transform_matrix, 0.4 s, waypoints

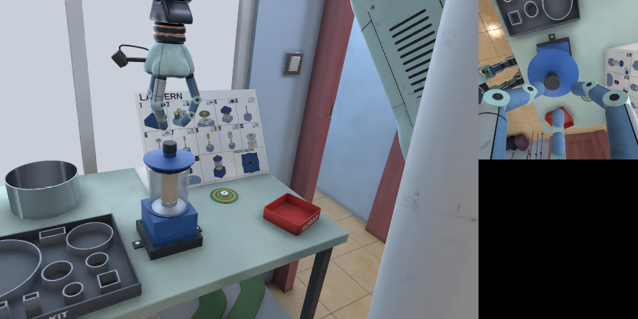R 513 172 293, -1 -1 -100, 78 -63 0, 41, tips 0 -29 146, 25 14 147, -25 14 147. Camera -107 358 503, 79 -46 -41, -46 -88 10
matrix: 0.631 0.775 -0.010 0.513 0.775 -0.631 -0.006 0.172 -0.012 -0.004 -1.000 0.293; gripper: 0.041; thumb: 0.000 -0.029 0.146; index: 0.025 0.014 0.147; middle: -0.025 0.014 0.147

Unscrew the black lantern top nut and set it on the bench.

matrix: 0.636 0.772 -0.006 0.513 0.772 -0.636 -0.001 0.172 -0.005 -0.004 -1.000 0.290; gripper: 0.042; thumb: 0.000 -0.030 0.147
